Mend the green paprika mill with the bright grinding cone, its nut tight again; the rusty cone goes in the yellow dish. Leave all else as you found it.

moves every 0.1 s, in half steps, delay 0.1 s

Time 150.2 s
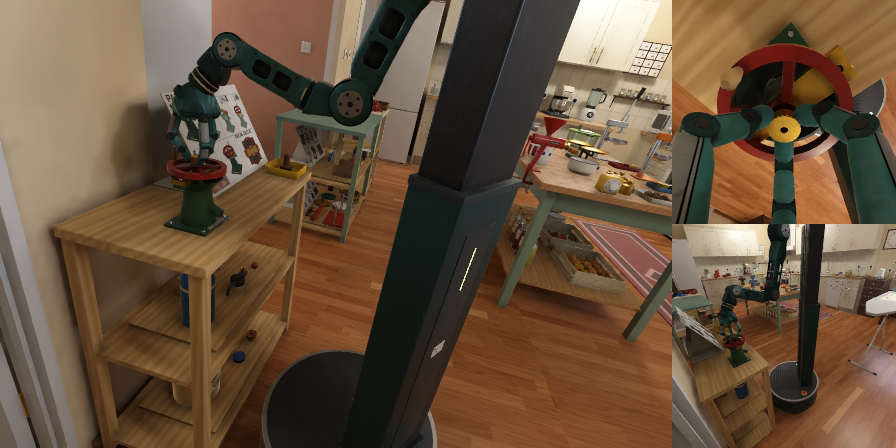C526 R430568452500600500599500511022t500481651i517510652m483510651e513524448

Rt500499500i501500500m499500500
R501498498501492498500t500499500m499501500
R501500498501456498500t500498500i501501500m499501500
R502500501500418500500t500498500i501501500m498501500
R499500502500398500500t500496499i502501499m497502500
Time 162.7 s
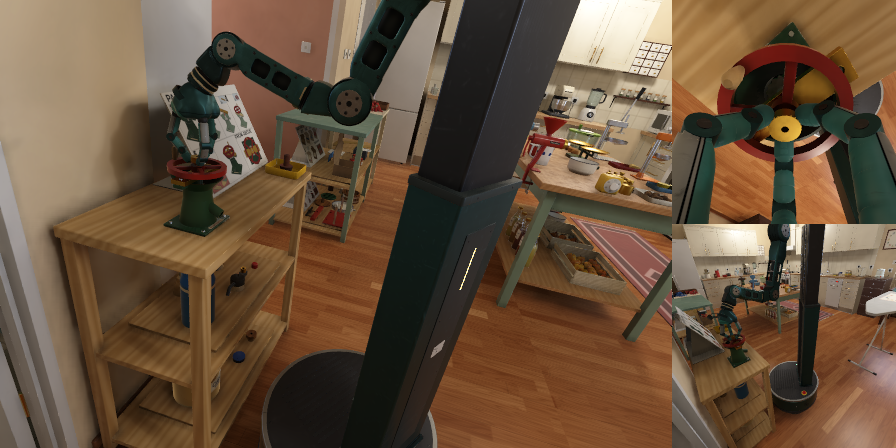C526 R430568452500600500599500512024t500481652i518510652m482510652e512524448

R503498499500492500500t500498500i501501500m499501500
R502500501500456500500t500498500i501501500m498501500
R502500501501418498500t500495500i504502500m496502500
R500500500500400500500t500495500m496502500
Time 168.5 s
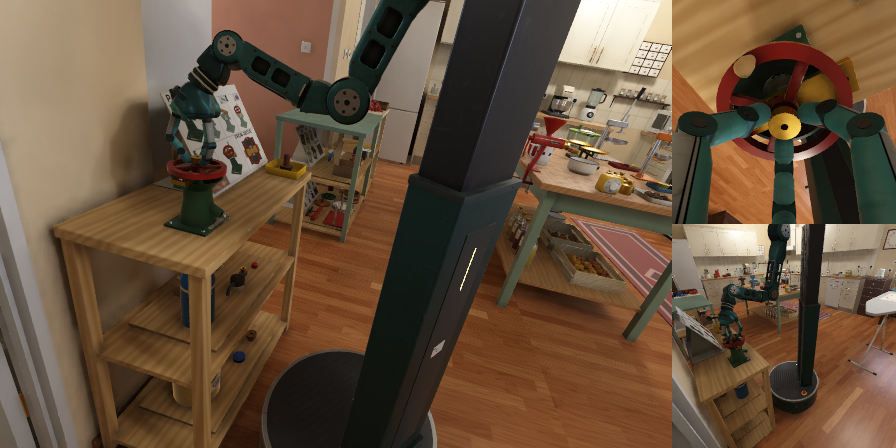C526 R431568452500600500591499542030t500477652i520512652m480512652e511523450

R499500502498396499500t500498500i502501500m498501500
R499500502500396500500t500501501i498499500m501499501
R498500499500398500500t500503501i496498500m503498501
R498498499498404499500t500504500
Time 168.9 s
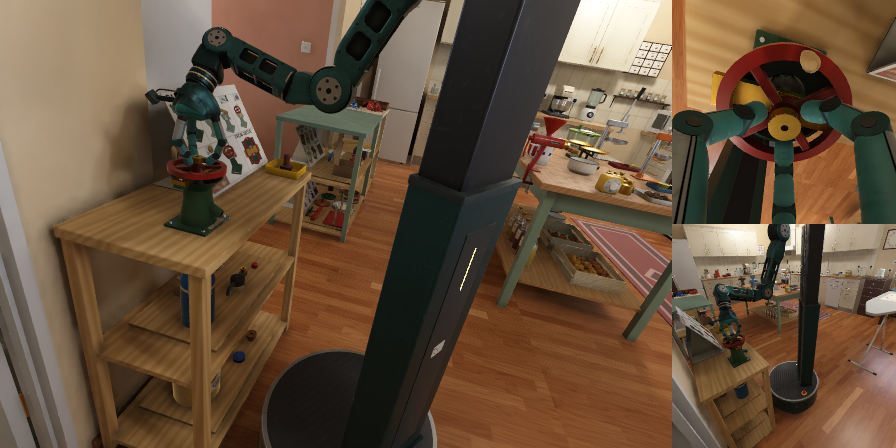C526 R431568452500600501536499593035t500475652i522513652m478513652e501519454

R500498500498440499500t500505500i496497500m505497500
Rt500503499i496498499m504498498
Rt500507497i491495495m510494495
R500500500500510500500t500511494i485491491m516491491
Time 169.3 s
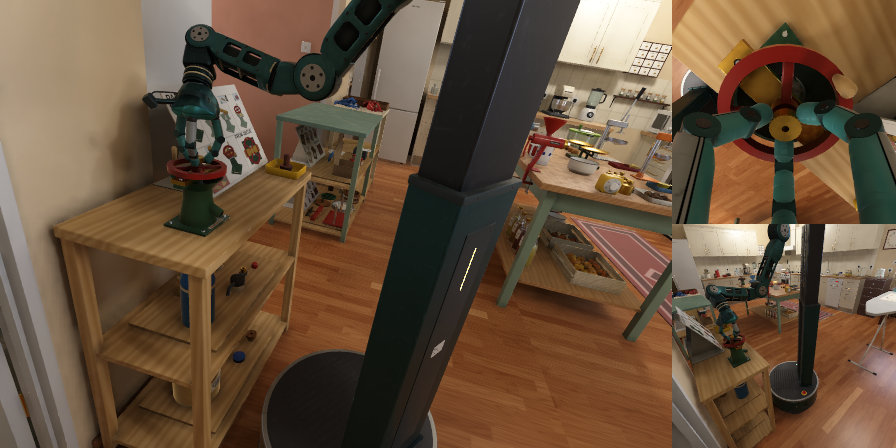C526 R431567452500600500491500600025t500480652i519511653m482511653e493515455

R500500500500544500500t500513493i482489489m518489489
R500498500500582500500t500508497i488493494m512493494
R500498500500600500500t500507497
R502498501500602500500t500508497i487493494m513492494
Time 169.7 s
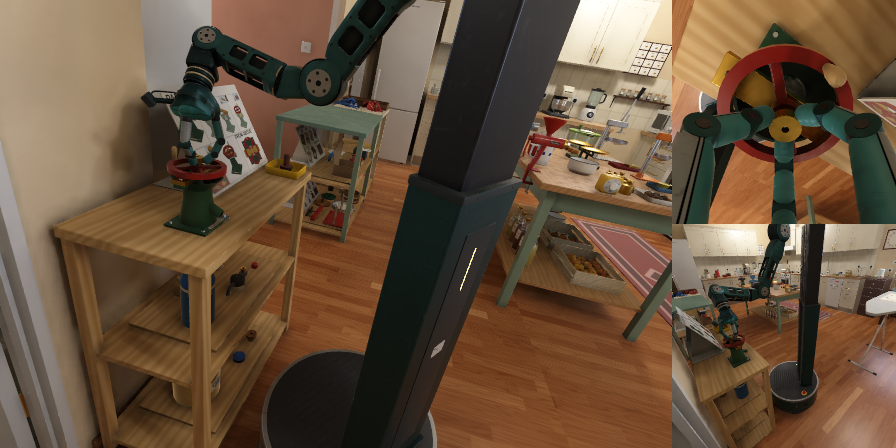C526 R430568452501600500523500597022t500482651i517510651m483510652e498518455

R502498501500602500500t500510496i485492493m515491492
R502498501502602501500t500511495i483490491m517491491
R503498499502602501500t500512494m517490490
R503498499502596501500t500509496i487492493m513492493
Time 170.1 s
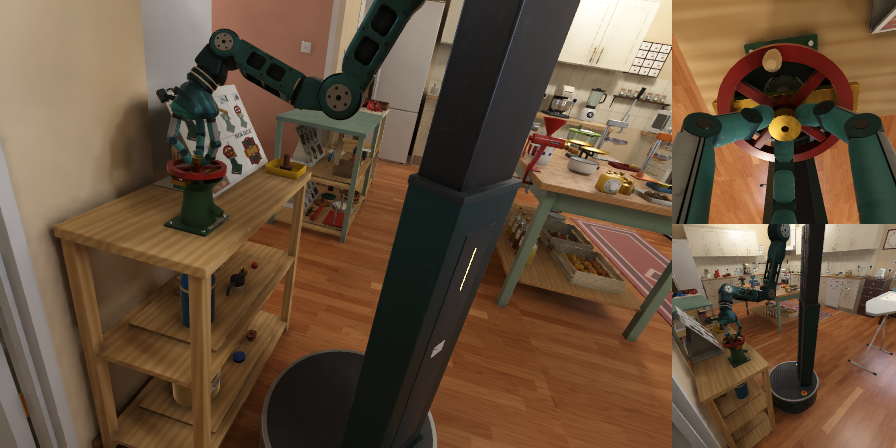C526 R430568452501600500589499547022t500481651i517510652m483510652e510523450

R503498499502560501500t500503499i495497498m504497498
R503498499502522501500t500499500i501500500m499500500
Rt500499500i501501500m499501500
R502500501500492500500t500498500i501501500m498501500
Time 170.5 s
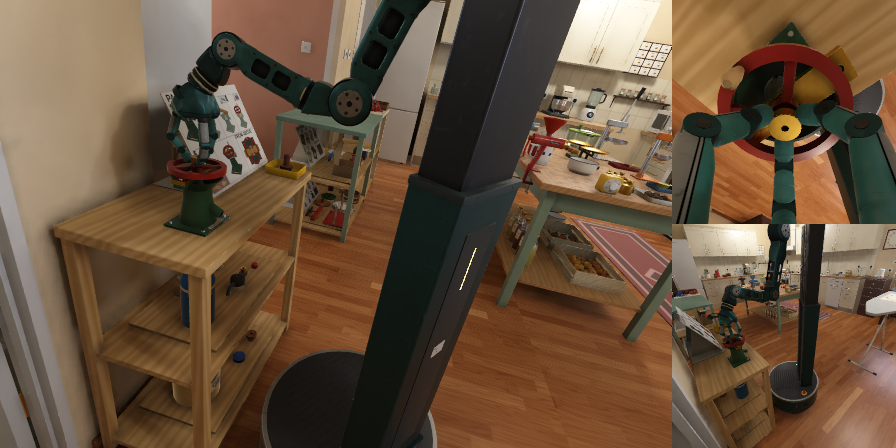C526 R430568452500600500599500512025t500480652i518511652m482510652e512524448

R502500501500456500500t500498500i502501500m498501500
R500500500501418498500t500496500i503502500m496502500
R500500500500400500500t500495500i503502500m496502500
R499500502500396500500
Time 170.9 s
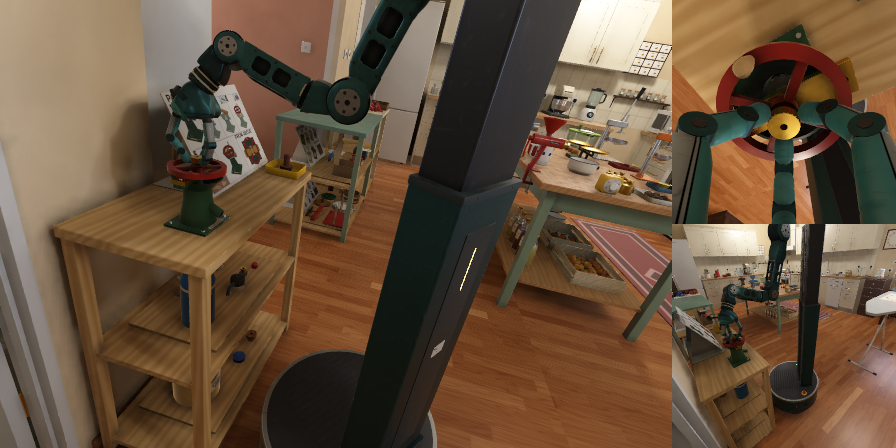C526 R431568452501600501587499550032t500476652i521512652m479512652e509522451

R499500502500396500500i502501500
R497500501498396499500t500502500i498499500m502499500
R498500499498396499500t500504500i496498500m504498500
R500498500498406499500
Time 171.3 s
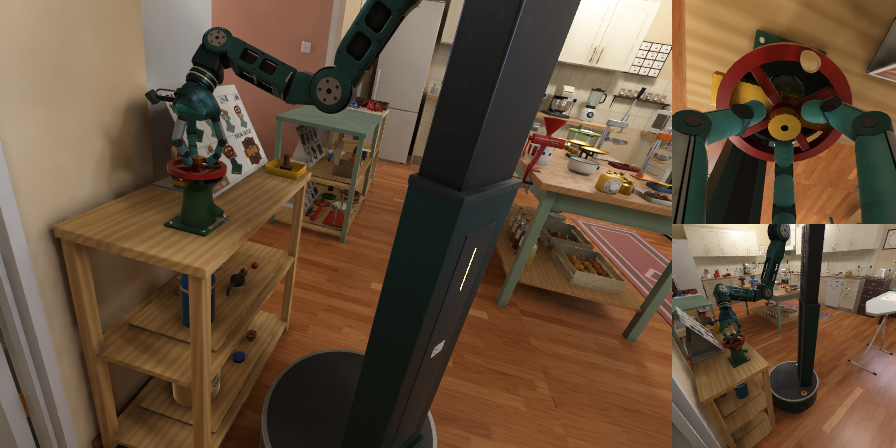C526 R431568452500600501527499596035t500474652i522513652m478513652e498517455

R500498500498442499500t500504500i496498500m504498500
Rt500504500i496498500m504498500
Rt500504500i499500500
R500500500500508500500t500502499i496497498m504497498
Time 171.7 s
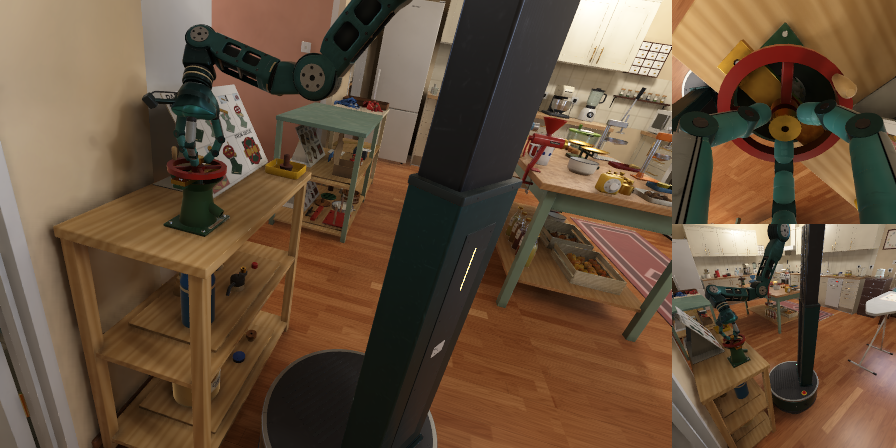C526 R430567452500600500491500600027t500479652i519511653m481511653e493515455

R500500500502544501500t500506497i488493494m511494494
R500500500502582501500t500512494i481489490m518490490
R500500500500600500500t500510495i484491491m516491491
R503500499500604500500t500511494i483490490m517490490
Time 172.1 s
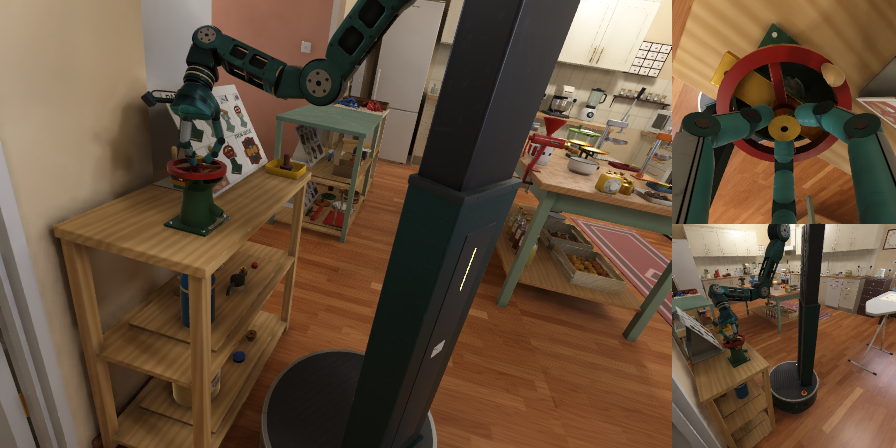C526 R430568452500600501531499595022t500481651i517510652m483510652e501519454

R503498499500602500500
R501498498500602500500
R501498498501602503500m516491491
R501498498501596503500
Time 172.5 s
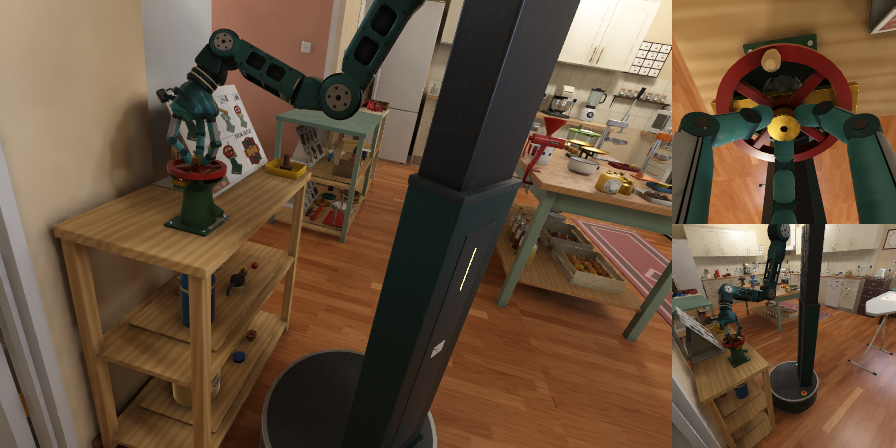C526 R430568452502600500584499555022t500481651i517510652m483510651e508522451

R501498498501562503500
hold
hold
hold
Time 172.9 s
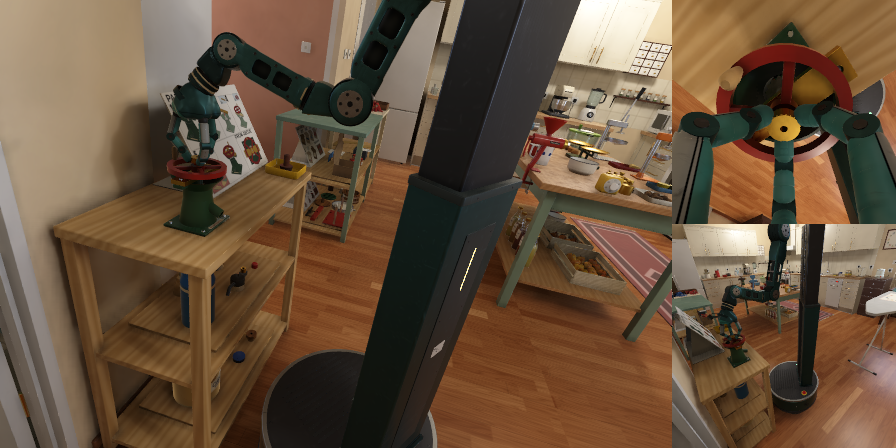C526 R430568452500600500599500512022t500481651i517510651m483510651e512524448

Rt500506498i492495496m508495496
Rt500499500i499500500m501500500
Ri501500500m499500500
R501498498500494500500t500499500i501501500m499501500
R500500500501458498500t500498500m498501500
R500500500501420498500t500498500i501501500m498501500
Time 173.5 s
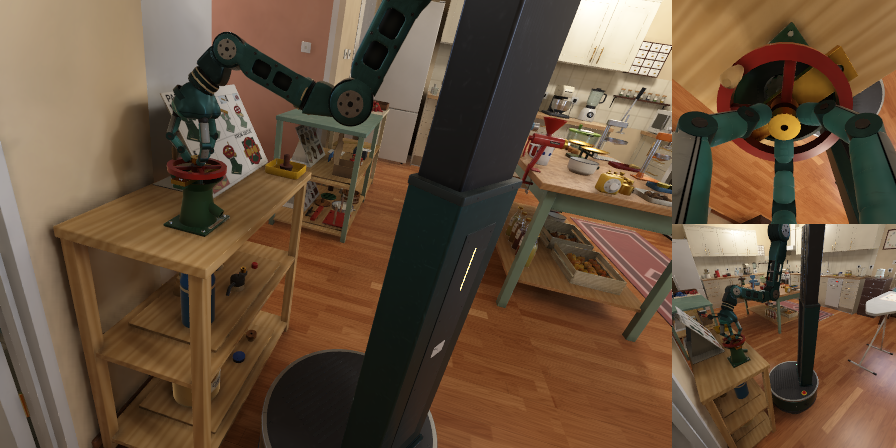C526 R431567452500600500598500517027t500478651i519511652m482510652e512523449

R500500500500402500500t500497499i502501499m497501499
R499500502497400501500t500499500m498501500
R499500502498398499500
R499500502500398500500t500499502i499499501m500500501
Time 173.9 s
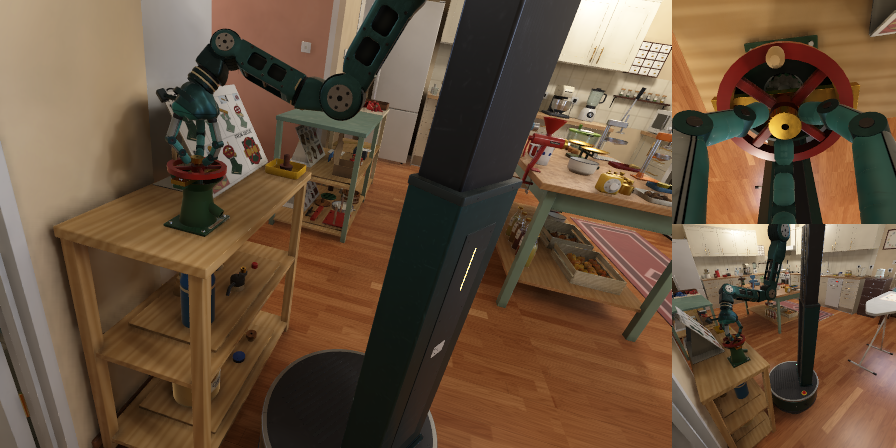C526 R431568452500600500570500572031t500476651i521512652m480512651e507522452

R499500502500398500500t500502501i498499501m503499501
R499500502498406499500t500503501i497498501
R498498499498442499500t500505500i496498500m504498500
Rt500501499i498499499m502499499
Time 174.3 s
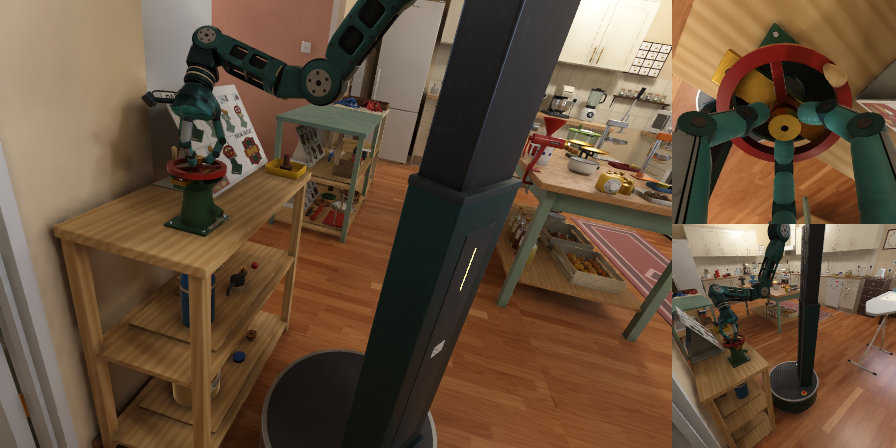C526 R430568452500600500497500600027t500478652i519511653m481511653e494515455

Rt500505497i492496496m508495496
R500500500500510500500t500510495i486492492m515491492
R500500500500544500500t500511495i484491491m516491491
R500498500500580500500t500508497i487493494m513493494
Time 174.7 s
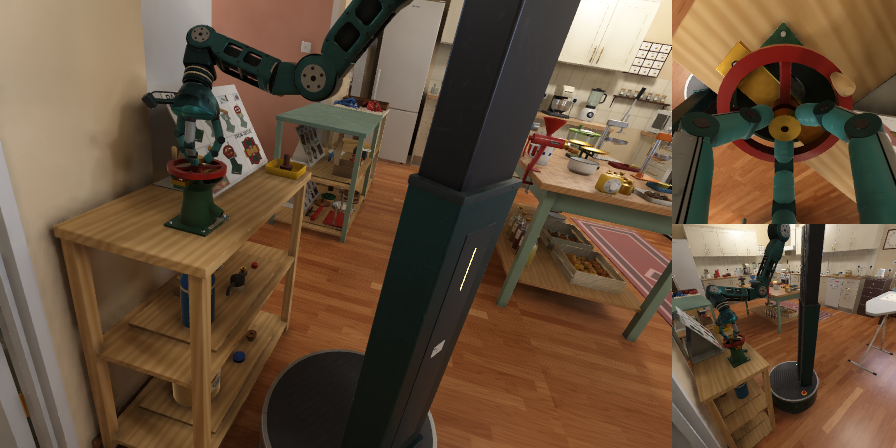C526 R430568452500600500501500600022t500481651i517510651m483510652e496516455

R500498500500598500500
R502498501502600501500m513492493
R503498499502600501500t500510496i485492492m515491492
R501500498500600500500t500512495i483490491m517490491
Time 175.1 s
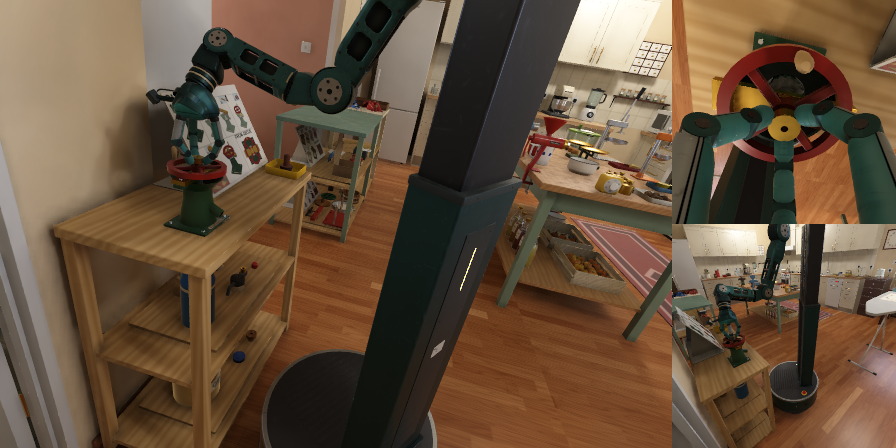C526 R430568452501600500559500581022t500481651i517510652m483510652e504521453

R501500498500600500500i482490490m518490490
R503498499502594501500t500509496i486492493m513492493
R501498498502560501500t500503499i495497498m505497498
Rt500499500i501500500m499500500
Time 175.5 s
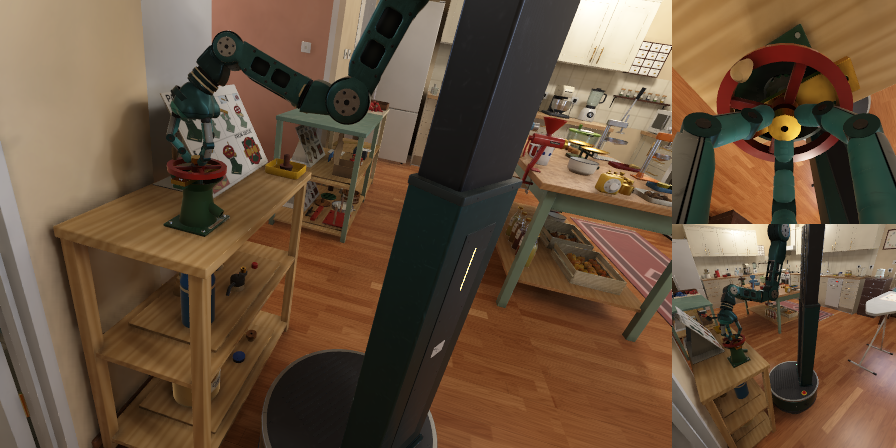C526 R430568452501600499598500521022t500481651i517510652m483510652e512523449

Ri501501500m499501500
R503500499500492500500t500498500i501501500m498501500
R503500499500458500500t500498500i501501500m498501500
R502502501501420498500t500496500i503502500m497502500
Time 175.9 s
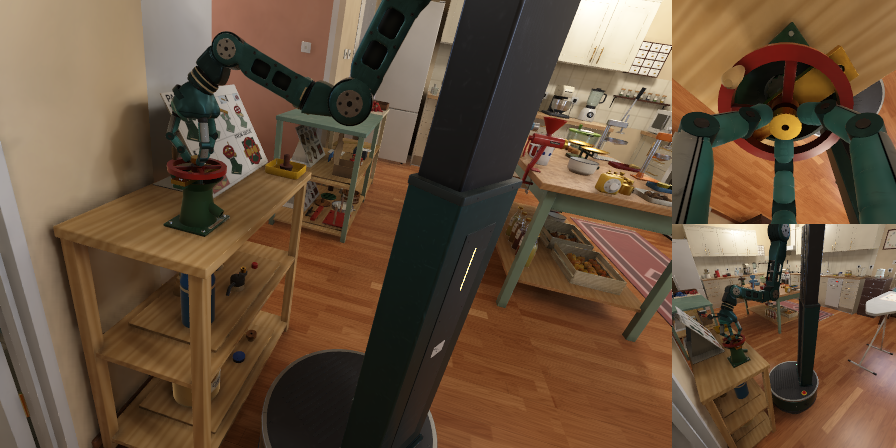C526 R430567452500600500599500514026t500479652i519511652m482511652e512524448

R499500502500402500500t500496499i502501499
R499500502500398500500t500498500i502501500m497502500
R499500502500398500500t500498501i502501500
R499500502498398499500t500500501i499499500m502499500
